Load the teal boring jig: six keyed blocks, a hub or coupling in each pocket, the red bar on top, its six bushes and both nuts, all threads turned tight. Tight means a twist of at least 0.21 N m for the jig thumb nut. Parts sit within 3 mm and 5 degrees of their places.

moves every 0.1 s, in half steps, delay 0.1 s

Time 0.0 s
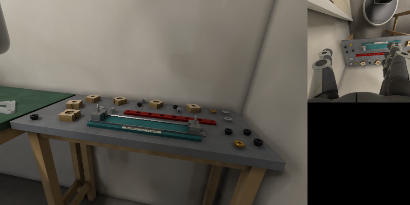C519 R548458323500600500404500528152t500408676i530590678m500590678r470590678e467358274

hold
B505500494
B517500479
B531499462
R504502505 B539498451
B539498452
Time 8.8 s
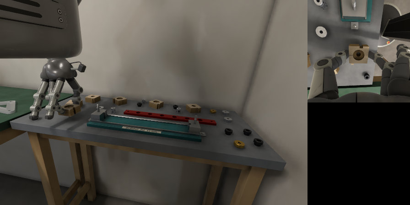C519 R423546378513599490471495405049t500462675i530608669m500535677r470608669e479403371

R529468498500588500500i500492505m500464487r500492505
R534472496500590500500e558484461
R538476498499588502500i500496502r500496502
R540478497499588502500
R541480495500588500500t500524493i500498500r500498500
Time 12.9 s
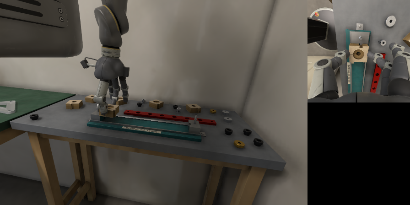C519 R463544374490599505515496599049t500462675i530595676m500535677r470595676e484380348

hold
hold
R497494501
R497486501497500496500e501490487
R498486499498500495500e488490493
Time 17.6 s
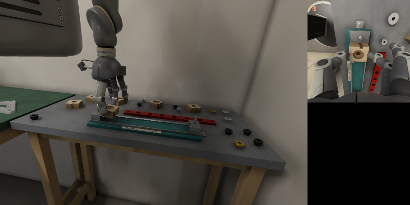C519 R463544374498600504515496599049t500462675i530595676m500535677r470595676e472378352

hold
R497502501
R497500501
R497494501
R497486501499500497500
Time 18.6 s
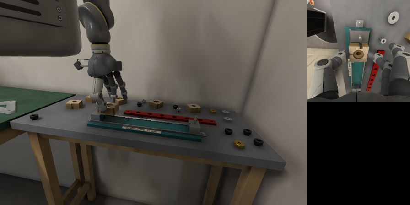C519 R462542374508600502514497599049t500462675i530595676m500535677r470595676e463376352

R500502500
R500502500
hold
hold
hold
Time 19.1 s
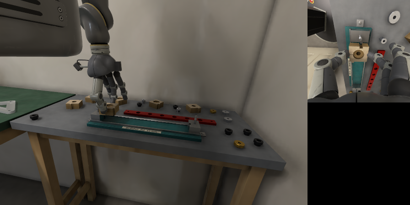C519 R462542374508600502514497599049t500462675i530595676m500535677r470595676e463377352

hold
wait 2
R500500500501500503500
R502500501502500505500
R503502499502500505500
R501502498502500505500
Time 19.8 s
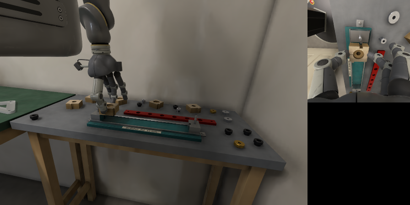C519 R462542375506600503514497599049t500462675i530595676m500535677r470595676e465377352

R498502499
R500504500
R500506500
R500506500
R500506500
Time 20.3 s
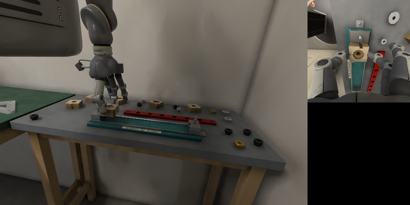C519 R462543374504600503515497599049t500462675i530595676m500535677r470595676e465378353

R500506500
R500506500
hold
hold
hold
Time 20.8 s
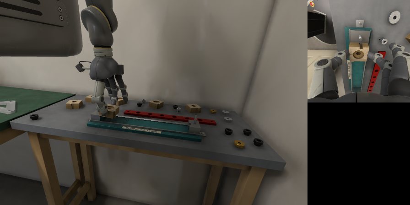C519 R463544374504600503515496599049t500462675i530595676m500535677r470595676e464378354

R499494502498500495500e501498494
R498486504498500492500
R498486504498500492500
R501492503498500492500
hold
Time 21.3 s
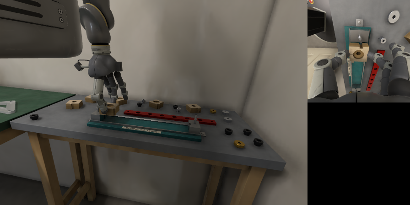C519 R462542375509600502514497599049t500462675i530595676m500535677r470595676e463377352

R499502502
hold
hold
R500500500
hold
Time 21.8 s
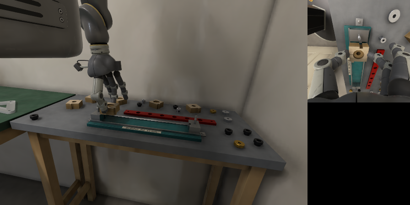C519 R462542375510599501514497599049t500462675i530595676m500535677r470595676e462377353

hold
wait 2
R501502498501500503500
R501506498502500505500
R502508501
R502506501
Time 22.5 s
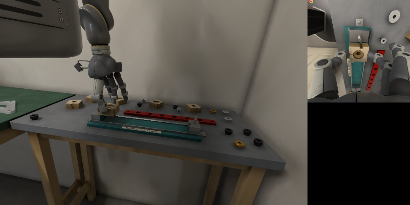C519 R463543375508600502515497599049t500462675i530595676m500535677r470595676e463378353

R500506500
R498506499
R500504500
hold
hold
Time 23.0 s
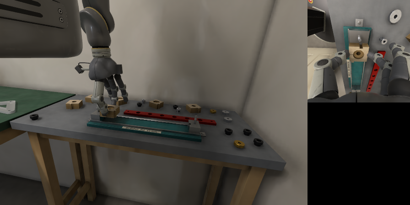C519 R463544375508600502514497599049t500462675i530595676m500535677r470595676e462379355

R500506500
R498514499
R497518501
R500516500
R501514498
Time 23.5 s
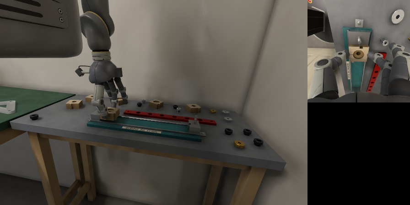C519 R462548375508600502515497599049t500462675i530595676m500535677r470595676e457381358

R500512500
R500510500
R500506500
R500502500
hold
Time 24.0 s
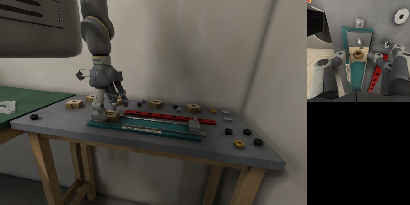C519 R462550375508600502515497599049t500462675i530595676m500535677r470595676e451384361

hold
R500502500t500518496m500472492
Rt500506499m500490498
Rt500499500m500501500
R500500500t500498500m500502500
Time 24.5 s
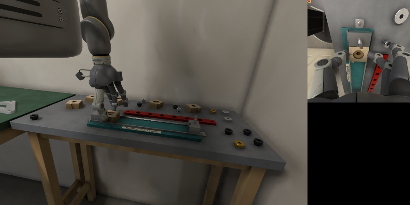C519 R462550375508600502515497599052t500461675i530595676m500536678r470595676e450384361

R498492499t500497500m500502500
R497480501t500496500m500503500
R492468507501504503500t500491500i500514492m500509500r500514492e573476467
R478462515501510503500t500493500i500517491m500508500r500517491e569476462
R453458531502528501500i500517490r500517490e541480468
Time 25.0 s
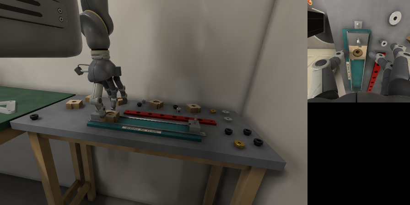C519 R460544377507600502518496598067t500454675i530606670m500544678r470606670e463379355

R430454544501548503500i500515490r500515490e513484477
R416454552501560503500i500513490r500513490e491488488
R412456556503566504500
R411458558503566504500
R411458558504566502500i500502498r500502498
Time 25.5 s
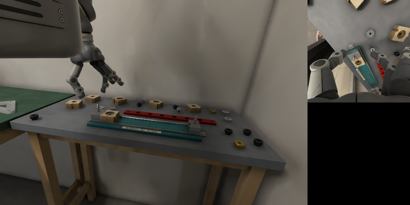C519 R437531391506600501568495573070t500452675i530623658m500546678r470623658e459375351

R409458557504566502500
R410460555505564503500
R419466551504556502500
R431474546504546500500
R448490536503528499500e473514515
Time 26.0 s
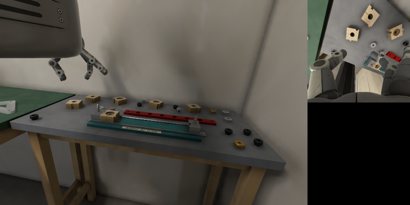C519 R414521405506600501597494523071t500452675i530624657m500546678r470624657e445376352

R467504523502512501500
R485510510
R496508503
R500504500
hold
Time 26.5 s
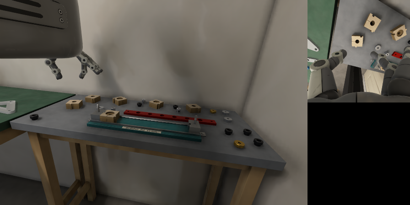C519 R409523408505600501598494518071t500452675i530624657m500546678r470624657e443379355

hold
hold
hold
R500508500e499508502
R500522500e499524502
R500538500e499538502
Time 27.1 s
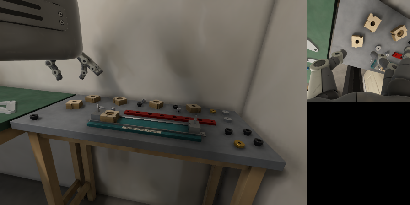C519 R409525408505600501598494518071t500452675i530624657m500546678r470624657e443381356

R500548500e498546504
R502550501e498546504
R503546499e499544502
R501542498e500542500
R498538499e500540500
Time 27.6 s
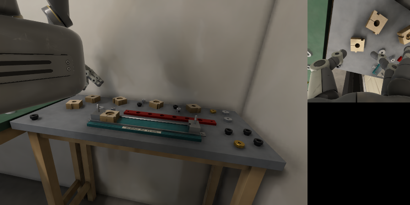C519 R409539408505600501598494518071t500452675i530624657m500546678r470624657e443394356

R500538500e500540500
R500538500e500540500
R500534500e502538496
R500520500e504528493
hold
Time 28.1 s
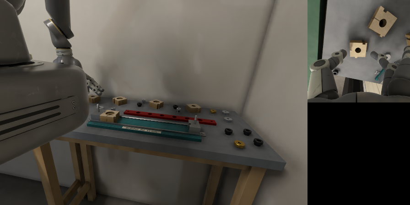C519 R409548409505600501598494518071t500452675i530624657m500546678r470624657e443404356

hold
hold
hold
hold
R500512500
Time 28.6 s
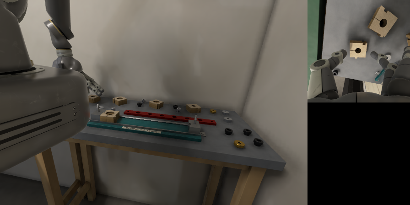C519 R409548408505600501598494518071t500452675i530624657m500546678r470624657e443404355

R500522500
R502524501
R502522501
R500518500
R500514500
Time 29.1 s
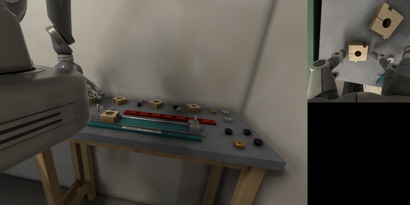C519 R409553409505600501598495518071t500452675i530624657m500546678r470624657e442407359

hold
R501502498
hold
hold
Rt500504500m500496500
R500500500t500512500m500488500
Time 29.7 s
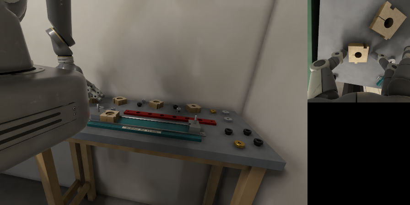C519 R409554409505600501598495518070t500452675i530624657m500546678r470624657e442407359

hold
Rt500503500m500495500
Rt500512498i500495504m500482496r500495504
Rt500522494i500493506m500466489r500493506
R500498500t500530491i500492506m500458483r500492506
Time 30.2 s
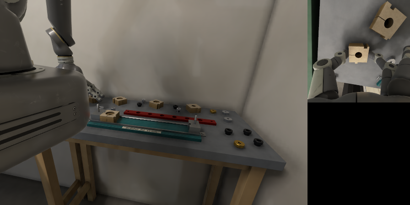C519 R409554409505600501598495518050t500461675i530620660m500535678r470620660e442407359

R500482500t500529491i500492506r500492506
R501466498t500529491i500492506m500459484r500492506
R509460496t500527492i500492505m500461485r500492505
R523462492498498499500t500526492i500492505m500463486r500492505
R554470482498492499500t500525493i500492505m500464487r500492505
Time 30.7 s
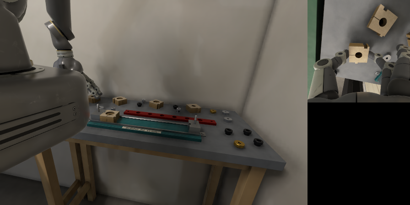C519 R412546408506600501598494519049t500462675i530608669m500535677r470608669e444402354

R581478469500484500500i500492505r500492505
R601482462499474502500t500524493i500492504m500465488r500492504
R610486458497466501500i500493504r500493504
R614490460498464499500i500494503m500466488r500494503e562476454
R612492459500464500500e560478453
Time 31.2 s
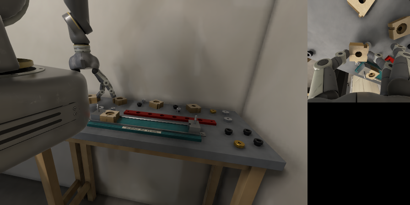C519 R439542398505600502590495544049t500462675i530597676m500535678r470597676e459394342

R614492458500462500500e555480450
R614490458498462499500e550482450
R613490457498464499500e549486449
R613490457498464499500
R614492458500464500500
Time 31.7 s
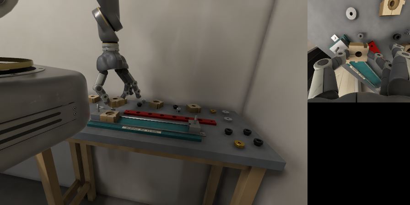C519 R468540388504600504571495570049t500462675i530595676m500535678r470595676e471390330

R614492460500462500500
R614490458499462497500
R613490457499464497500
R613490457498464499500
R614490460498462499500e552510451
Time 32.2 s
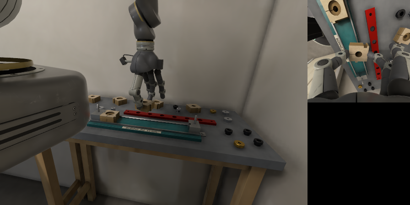C519 R502537375502600505538495592049t500462675i530595676m500535678r470595676e486389314

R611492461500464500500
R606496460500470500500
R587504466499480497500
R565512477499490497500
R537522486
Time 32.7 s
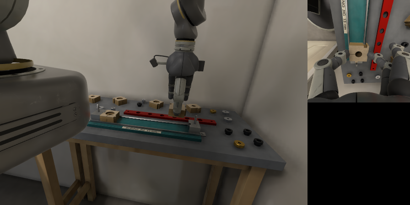C519 R528537366501600505515495599049t500462675i530595676m500535678r470595676e499393305

R515530494
R502524501
R497514501
R498506499500498500500
R498504499
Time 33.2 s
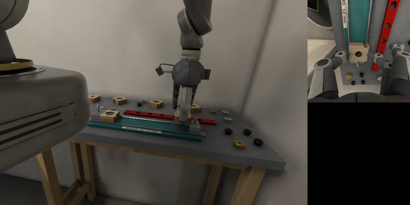C519 R530543365501600505515495599049t500462675i530595676m500535678r470595676e503396306

R500502500
hold
R500500500
hold
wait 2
R498498499
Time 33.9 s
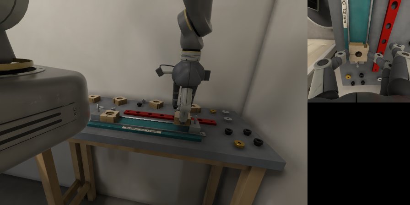C519 R530543365501600505514495599049t500462675i530595676m500535678r470595676e503396307

R498498499498500499500
R498500499
R500504500
R501506498
R500508500
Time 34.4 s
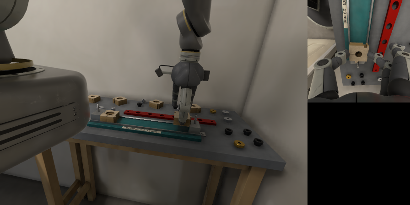C519 R530544365501600504515496599049t500462675i530595676m500535678r470595676e503397307

hold
hold
hold
R500506500
R500512500
R502516501
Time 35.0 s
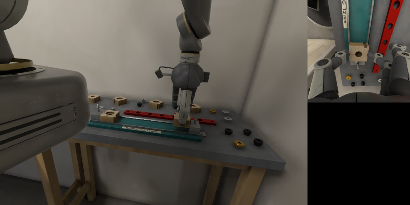C519 R530545365501600504514495599049t500462675i530595676m500535678r470595676e504398308

R501516498
R501516498
R500514500
R500510500
R500506500
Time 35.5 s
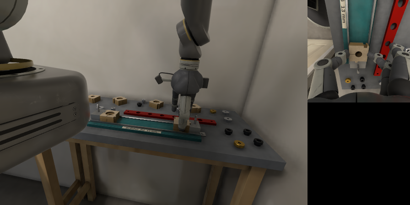C519 R530550365501600504514496599049t500462675i530595676m500535678r470595676e507400310

hold
R500500500
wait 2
R500502500t500512498m500482496
Rt500501500m500499500
Rt500498500m500501500
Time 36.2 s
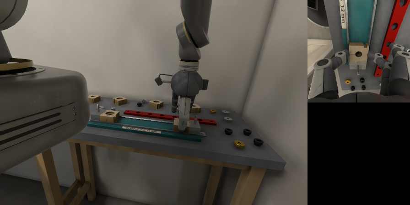C519 R530550365501600504514496599052t500461676i530595676m500537678r470595676e507400311

R500498500t500497500m500502500
R500490500t500496500m500502500
R501480503t500492500i500508496m500508500r500508496
R507472513499504502500i500517491m500508500r500517491
R515472527499512502500i500520488r500520488
R530480553503534504500i500518487r500516489
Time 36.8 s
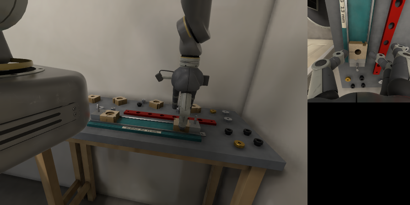C519 R531545367501600504517496598067t500454676i530607670m500544678r470607670e505398310

R542488580506558506500i500512491r500512491e525526530
R553494595508570507500i500509493r500509493
R555496599510576508500r500506495
R554498601511578504500i500502498
R552500600512578502500
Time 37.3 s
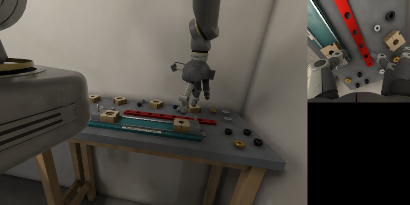C519 R544543391499599510571493571070t500452675i530624658m500546678r470624658e511407323

R547502592512570500500i500501499
R544506581511560497500i500503497
R533512560508540498500
R520516538504520497500i500503497
R511514517
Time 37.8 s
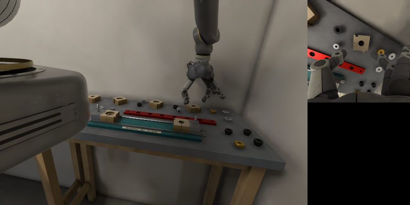C519 R555545413506599516597491523070t500452675i530623659m500546678r470624657e511415337

R504510505
R501506498
hold
R500502500
hold
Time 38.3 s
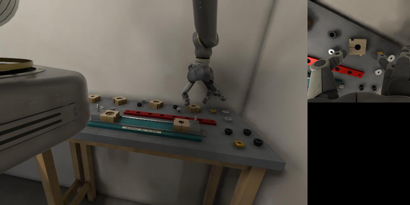C519 R556547414507598517597490522070t500452675i530622659m500546678r470624657e511416338

R500500500
hold
hold
hold
R500512500500502500500
R500522500
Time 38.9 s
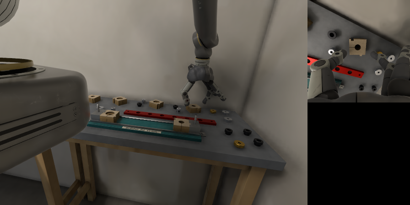C519 R556548414507598517597489522070t500452675i530622659m500546678r470624657e511417338

R500526500
R501522498
R499518497
R500516500
hold
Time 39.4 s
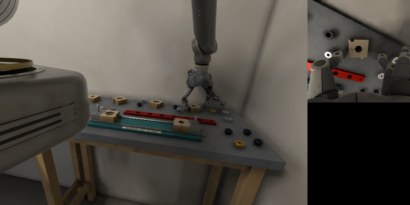C519 R556554414507598517597490521070t500452675i530622659m500546678r470624657e513420340

R500502500
hold
hold
Rt500504500i500502498m500496500
Rt500512500m500488500
Rm500488500
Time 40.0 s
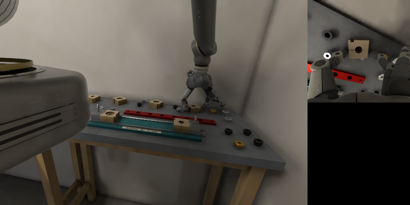C519 R556554414507598517597489521062t500456676i530621660m500542678r470624657e513420340

Rt500504500m500494499
Rt500512497i500500499m500482495r500497502
Rt500522494i500497502m500466488r500494505
R500496500t500529490i500494505m500458483r500493506
R500484500i500495504r500492506
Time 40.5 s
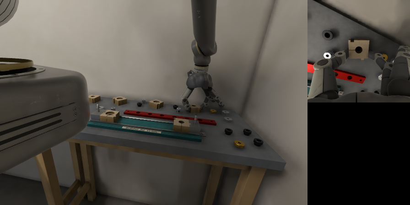C519 R556554414507598517597489521049t500462675i530614666m500535677r470619662e513420340

R496470498t500530490i500496503m500458483r500492506
R479466488502496501500t500529491i500496503m500458484r500492506e490470476
R458470477502488501500m500459484r500492505e486462467
R432474462500474500500i500497502r500493505e479454459
R408478452500460500500e477450451
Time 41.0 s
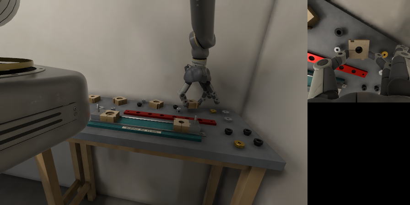C519 R547546409505598518594489531049t500462675i530609670m500535677r470607671e509411333

R397482446500452500500t500528492m500460485r500497502e476452448
R397486443500448500500r500501499e478458449
R397488443499446502500e480462450
R394486444499446502500t500527492r500500499e479466452
R394486444499448502500i500499500m500461486r500497502e478470453
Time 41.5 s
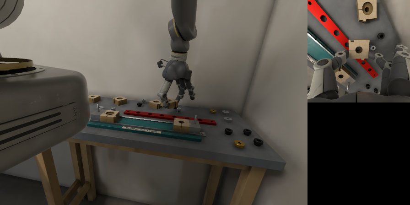C519 R518542393497598519568488572049t500462675i530608670m500535677r470606671e502399319

R396486445499448502500r500495503
R394488444499448502500i500498501r500495503
R396488445499448502500i500495503r500498501
R403492449499454502500
R417498456499464502500t500526492i500496502m500462486r500499500
